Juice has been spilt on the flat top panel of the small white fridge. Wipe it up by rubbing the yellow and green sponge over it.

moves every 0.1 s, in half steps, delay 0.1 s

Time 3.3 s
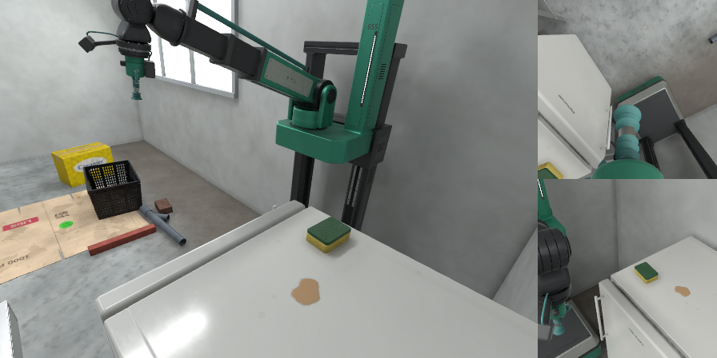C526 R421534419487599504452490587040e445494434

hold
R515504496498500500500
R536510489496500499500
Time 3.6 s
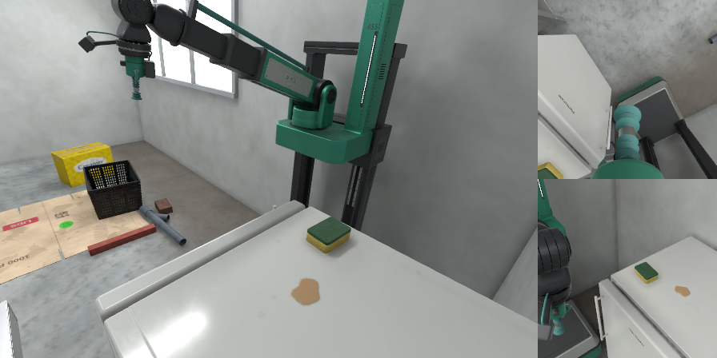C526 R421534419487599504452490587040e445494434

R561518480492498499500
R583524471488498498500
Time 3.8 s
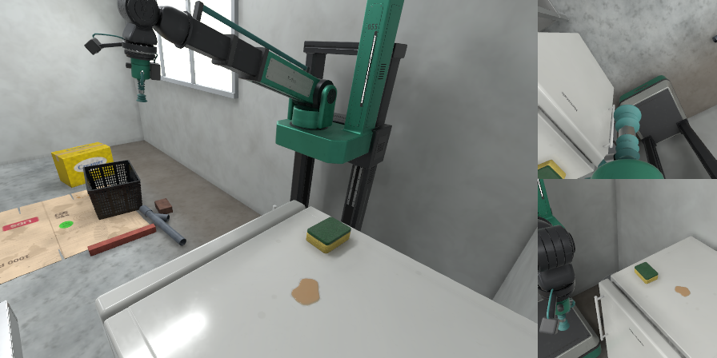C526 R426536418487599502452492587040e448495433

R596526467488498498500
R600528468488498498500
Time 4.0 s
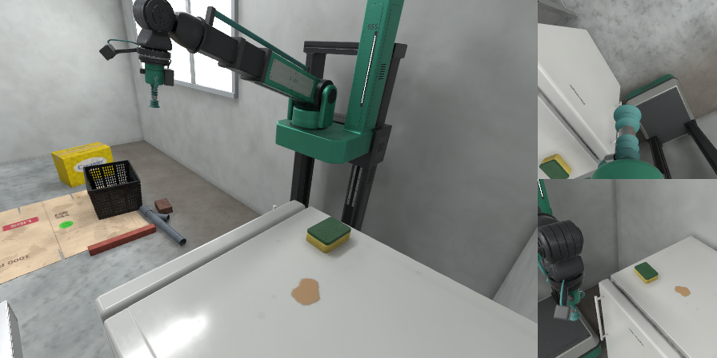C526 R436538414487599497451496587040e456498433

R600530468486498498500
R595530469486498498500
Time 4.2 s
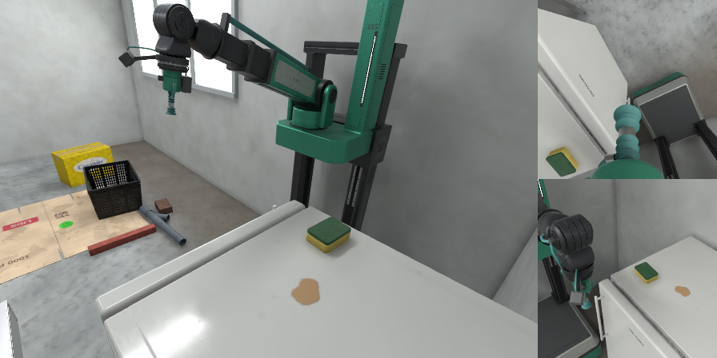C526 R444541412487599494451499587040e465500433

R595530469486496498500
R598530467486496498500
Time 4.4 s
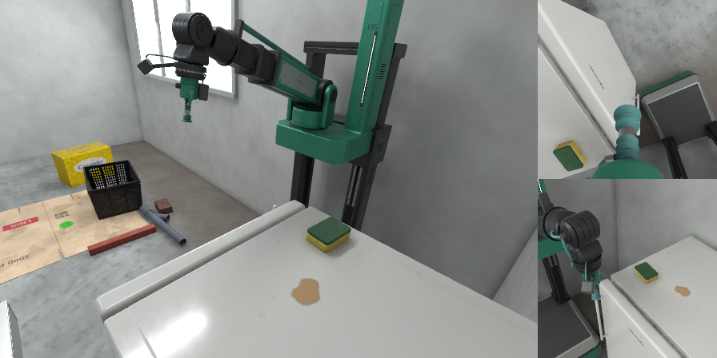C526 R456545407488599488450505586040e474504433

R598530467488498498500
R598534467488498498500
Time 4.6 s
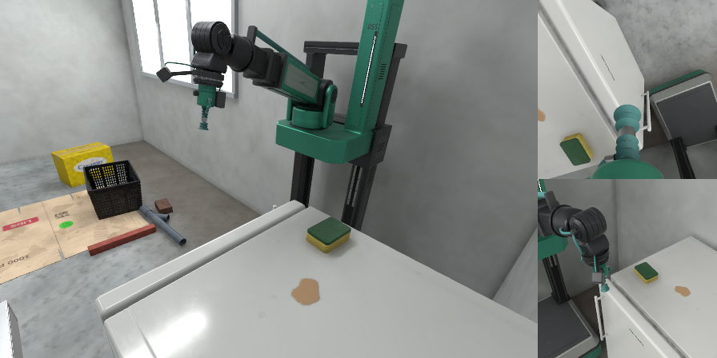C526 R464547405489598484449508586040e483507433

R598534467486498498500
R598534467486498498500
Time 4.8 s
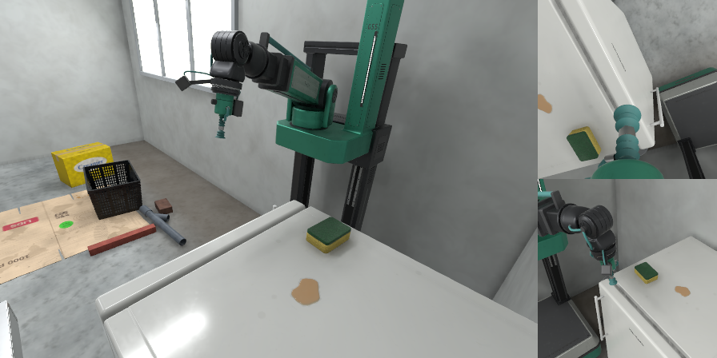C526 R475551401489597480448512585040e492510432

R598536467486496498500
R593538469486496496500
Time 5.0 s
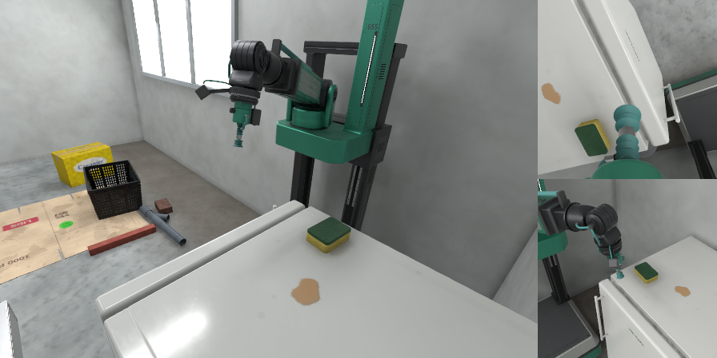C526 R488555397490596474448517584040e501514432

R595538469486498496500
R593540469488498498500
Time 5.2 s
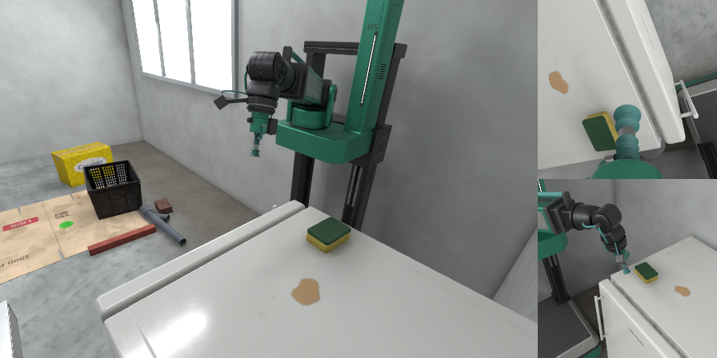C526 R498559393491595469447522582040e509518431

R593542469486498498500
R591544470486498498500
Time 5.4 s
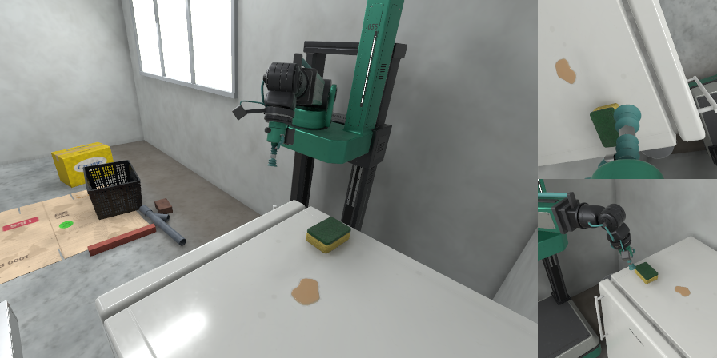C526 R505563391492594466446525581040e517522431

R591548470486496498500
R589550470488496498500
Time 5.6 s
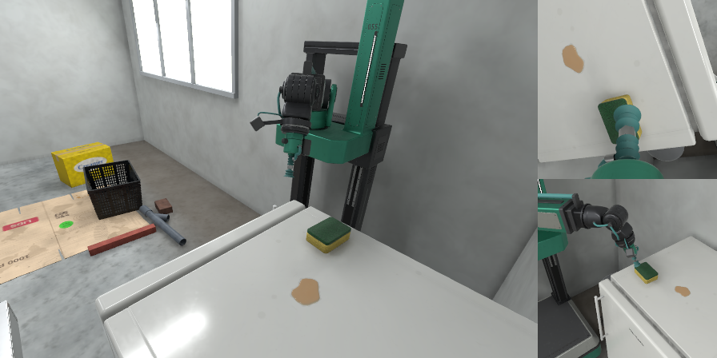C526 R517569387492591460446530579040e524526431

R587556472488498496500
R583562473486498496500
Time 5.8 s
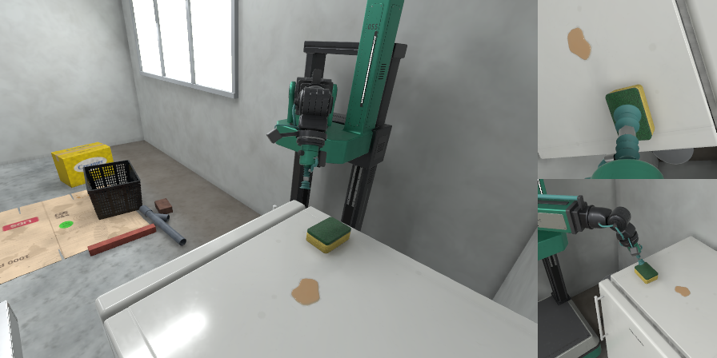C526 R525573384493590457445533577040e532531430

R568560477488498498500
R549550483490498499500
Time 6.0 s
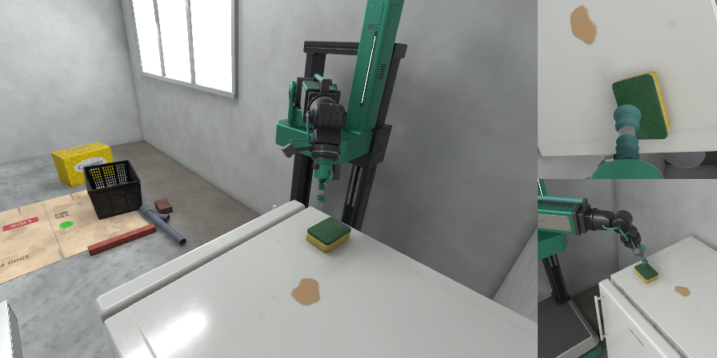C526 R536581381495587452445538574040e538538429

R530534490
R510514497
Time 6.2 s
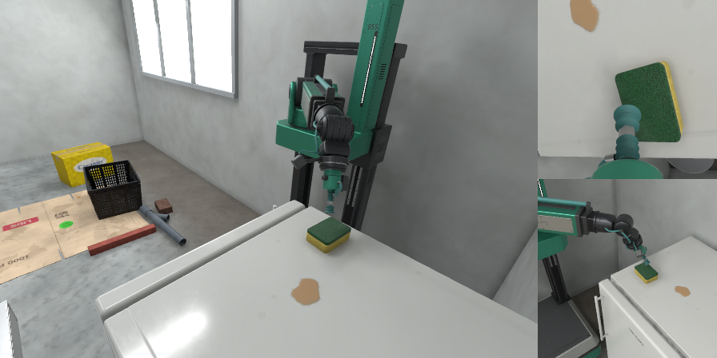C526 R540586379495586449445540573040e543543429

hold
hold
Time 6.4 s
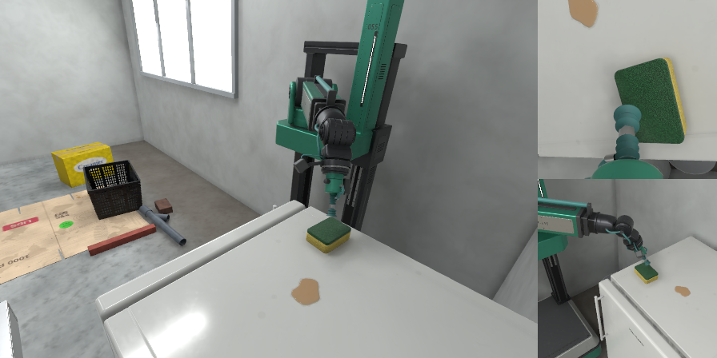C526 R541587379495586449445540573040e544544429

R500504500
R503526496496498501500
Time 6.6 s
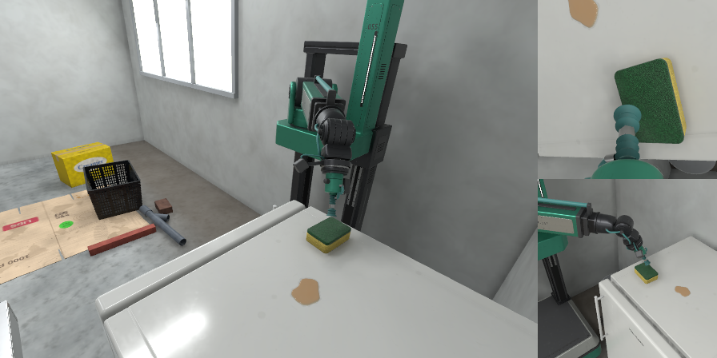C526 R541587379495586449445540573040e544544429

R505548493492498501500
R505552497
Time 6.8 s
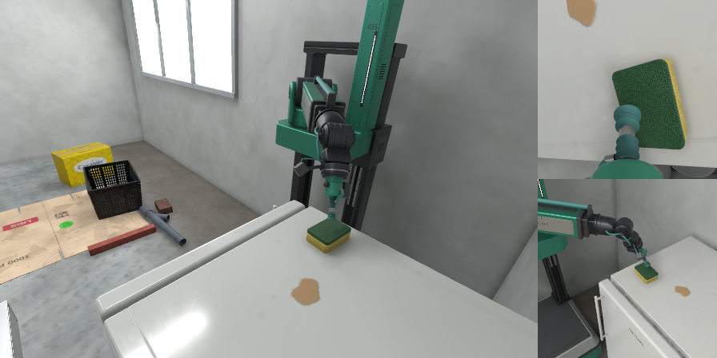C526 R541591378495585447444542572040e544546429

R502540498
R500526500
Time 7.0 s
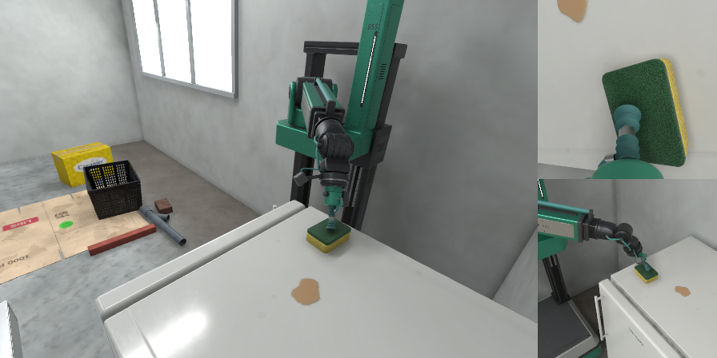C526 R542596378495584446444543571040e544551429

R498516498
R491508480
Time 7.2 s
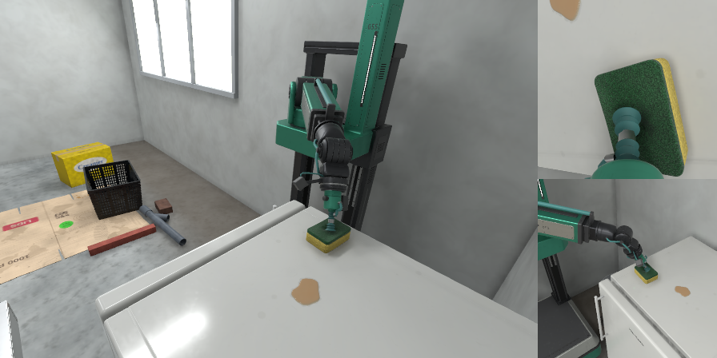C526 R542598378495584446444543571040e544554429

R480504457498500500500
R470502429
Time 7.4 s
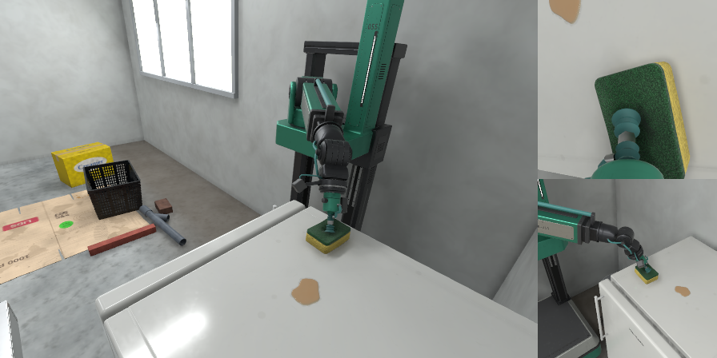C526 R540599376495584446444543571040e544554428

R462502412
R457502403498500500500
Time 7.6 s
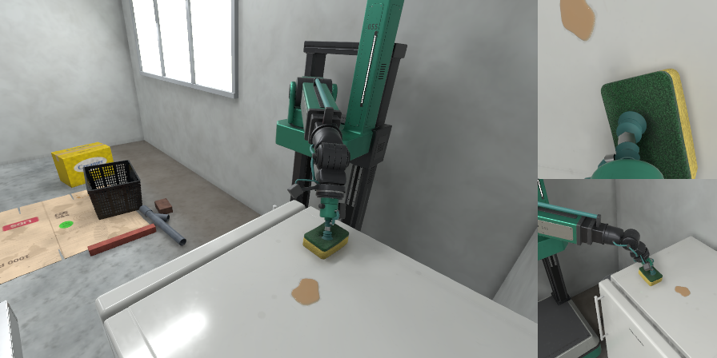C526 R538599370496583445444543571040e541555422

R457502405496500501500
R457502405
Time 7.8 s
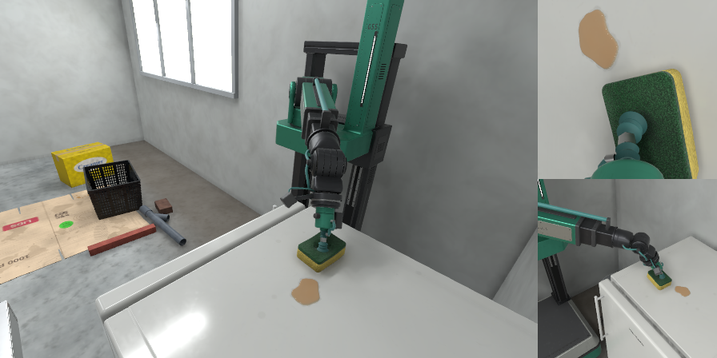C526 R533599358496583444444544570040e538555412

R459502403
R459504405498500500500
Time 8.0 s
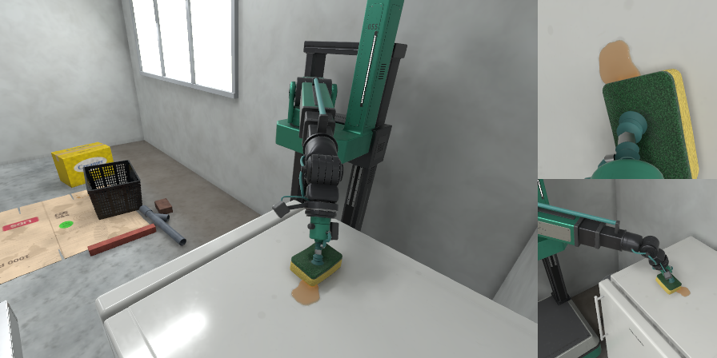C526 R528599348495583444444544570040e534556403

R457502405
R463502420496500499500
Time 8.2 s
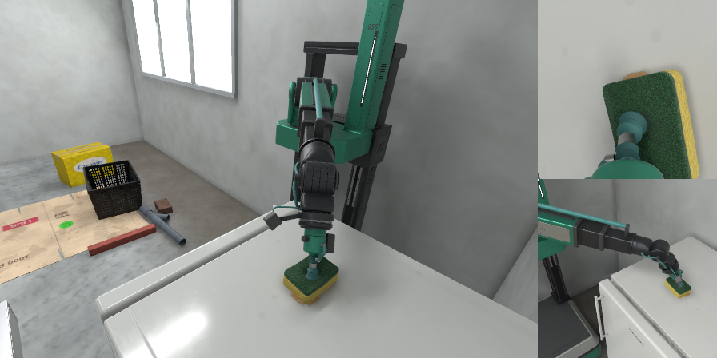C526 R524599339495582443444545570040e530556393

R474502442
R494502487
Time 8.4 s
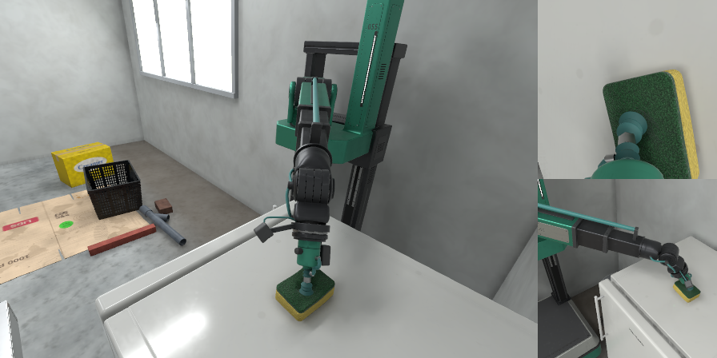C526 R521599333495582443444545569040e527556385

R512502530
R529502567502500500500
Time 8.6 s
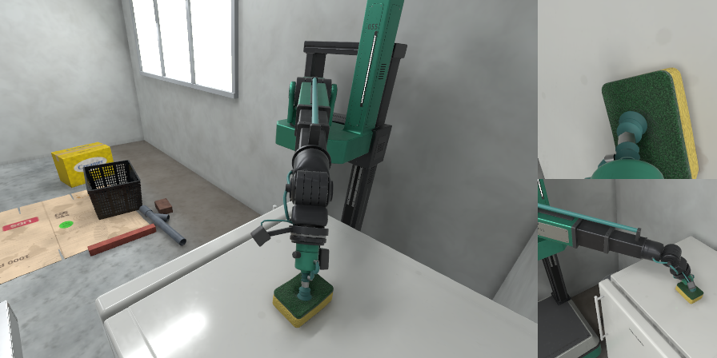C526 R520599330496581442444546569040e526556383

R540502588
R543502599504500501500
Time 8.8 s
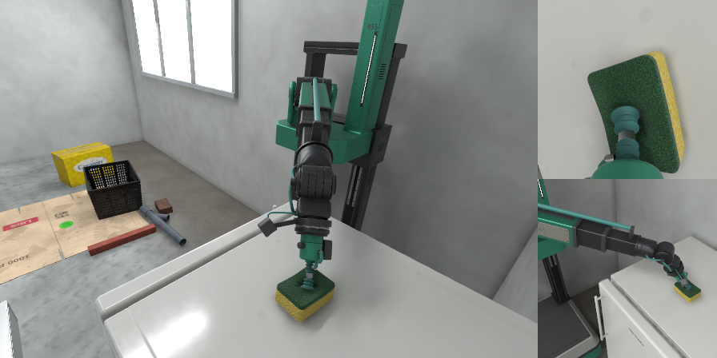C526 R524599339495582443444545569040e528556389

R543502599
R543504599
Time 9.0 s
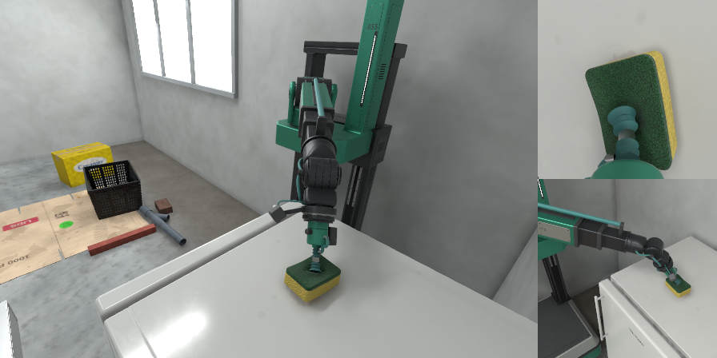C526 R529598349495582443444544570040e532556399

R544504601502500498500
R543502599504500499500
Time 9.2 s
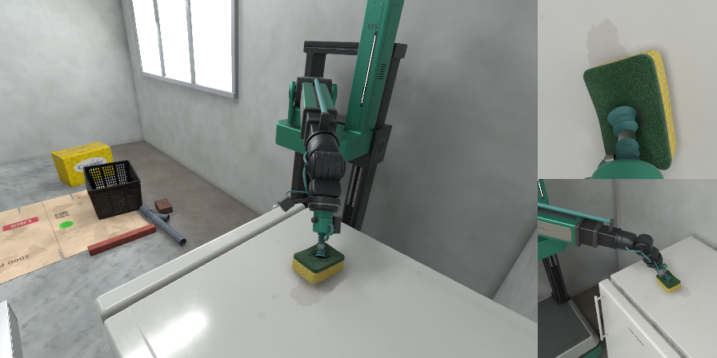C526 R532599356495582444444544570040e536556409

R541502597
R535502582504500501500
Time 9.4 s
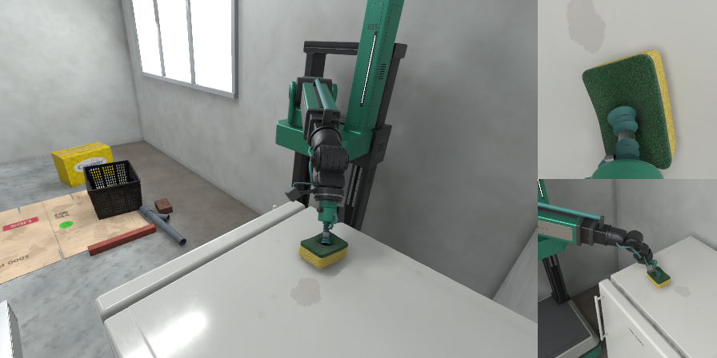C526 R537599367495583444444544570040e540555418

R528502560
R514502532
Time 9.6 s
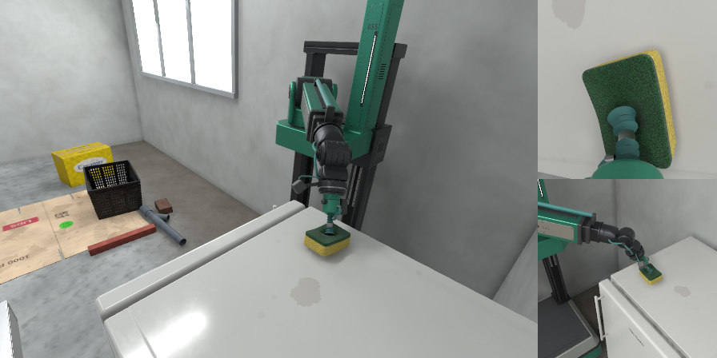C526 R540599375495583445444543571040e543555427

hold
hold
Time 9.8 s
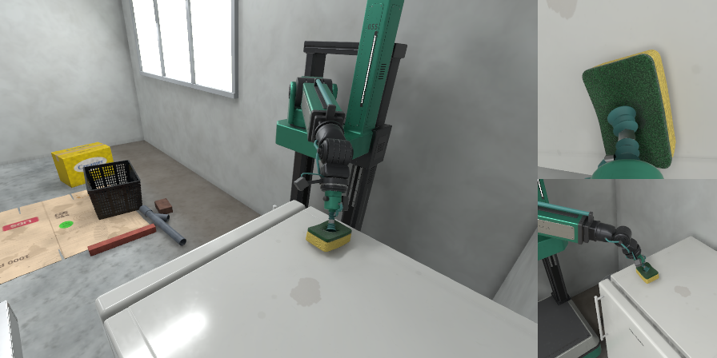C526 R542599379495584445444543571040e545555430

hold
R502464502506500499500
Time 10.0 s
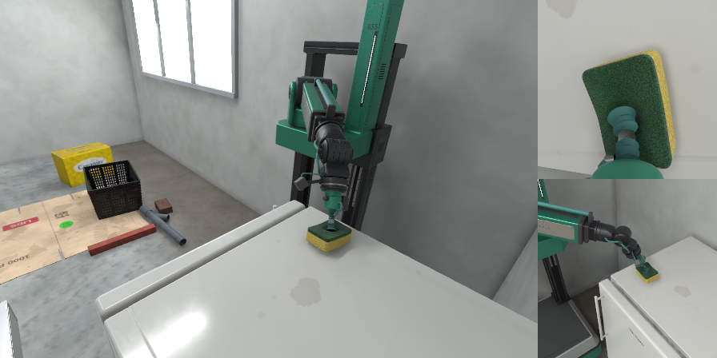C526 R542599379495584446444543571040e545554430

R501424504510500499500
R500406502508500499500
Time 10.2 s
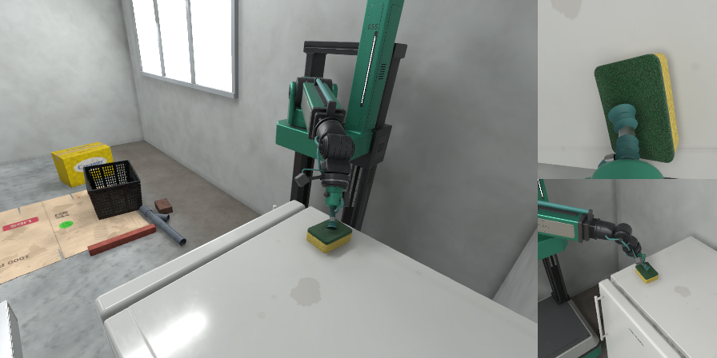C526 R542594380495585448444541572040e545552430

R498404502506500499500
R498404500
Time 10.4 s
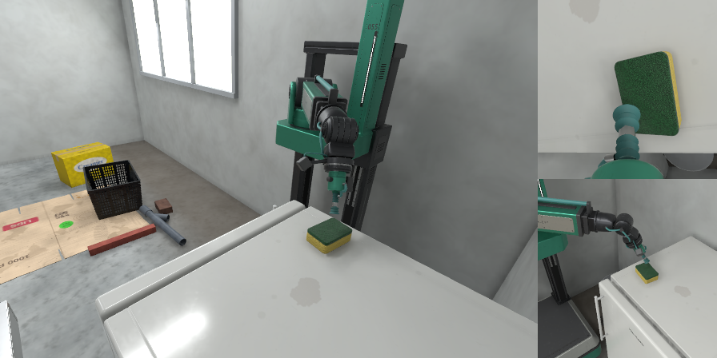C526 R542584380496587450444539573040e545543429

R500412500502500500500
R500448500
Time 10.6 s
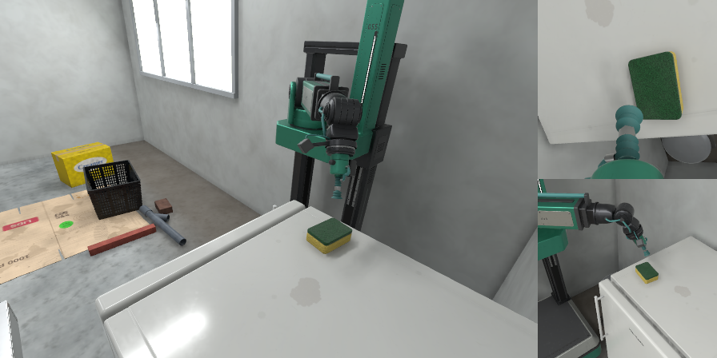C526 R542573380496587451444538573040e545535429

R500480500
hold
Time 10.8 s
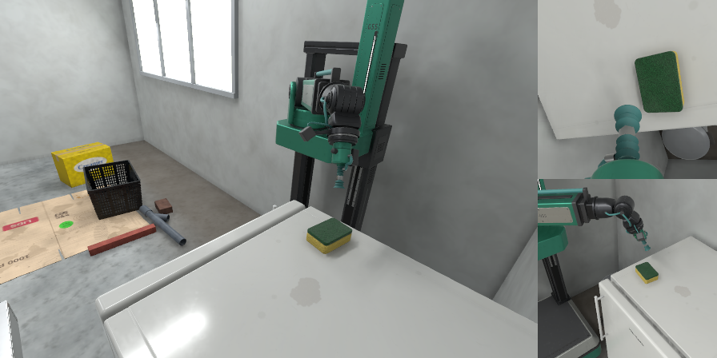C526 R542569380496587452444538574040e545530428

hold
hold
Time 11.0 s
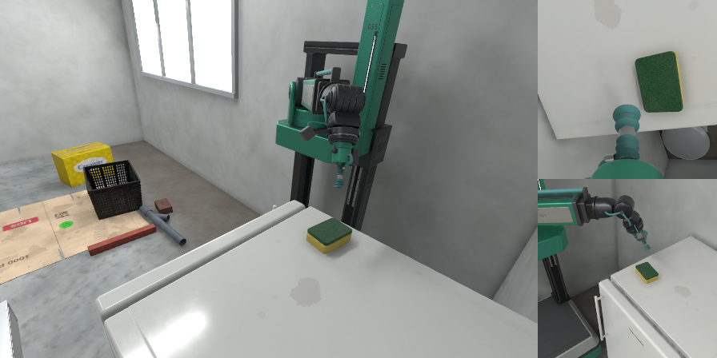C526 R542569380496587452444538574040e545529428

hold
hold
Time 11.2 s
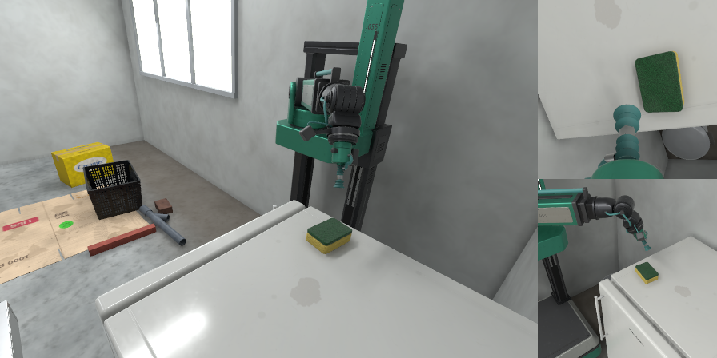C526 R542569380496587452444538574040e545529428

hold
hold
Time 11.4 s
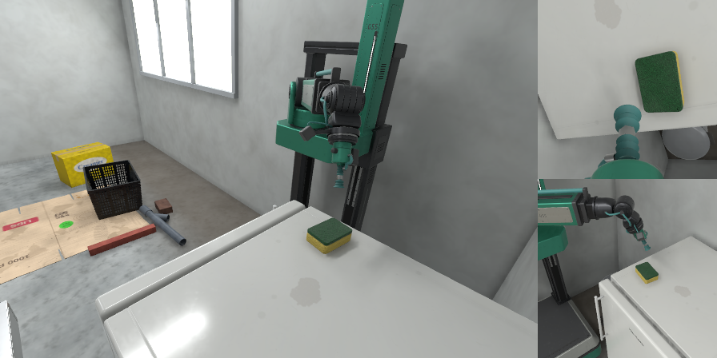C526 R542569380496587452444538574040e545529428

hold
hold
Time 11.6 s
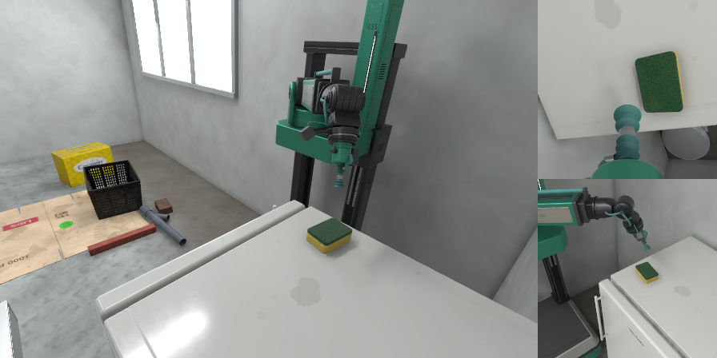C526 R542569380496587452444538574040e545529428

hold
hold
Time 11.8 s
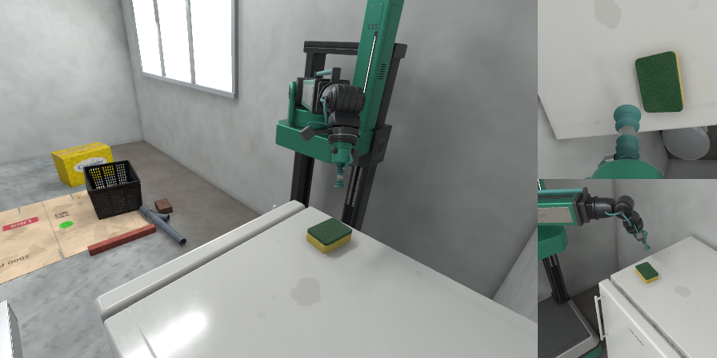C526 R542569380496587452444538574040e545529428

hold
hold
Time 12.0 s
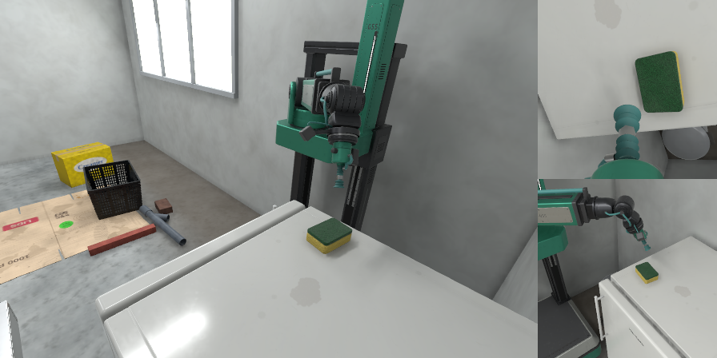C526 R542569380496587452444538574040e545529428

hold
hold
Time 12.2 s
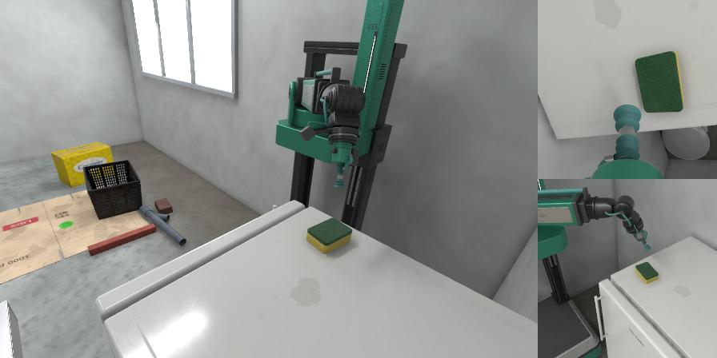C526 R542569380496587452444538574040e545529428

done
